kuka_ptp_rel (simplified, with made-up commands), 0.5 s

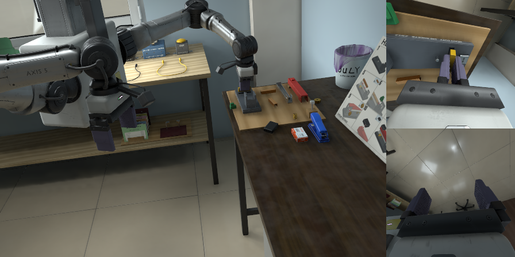R joints -7 114 19 117 117 -89 32, 380 -423 275, 0 0 -100, 0 -100 0, 94. L joints 104 61 -117 107 90 -85 67, 472 379 56, -11 16 -98, -36 91 19, 9. Torso joints 180. Base. Camera 837 -1093 669, -34 82 -46, 94 32 -12

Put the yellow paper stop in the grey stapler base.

R: PTP_REL {A1 -0.05, A2 0.04, A3 0.03, A4 -0.10, A5 0.00, A6 0.00, A7 -0.08}
L: PTP_REL {A1 -0.89, A2 -1.47, A3 -0.39, A4 -1.16, A5 -0.17, A6 -0.58, A7 0.29}
L: GRIP(6.2)
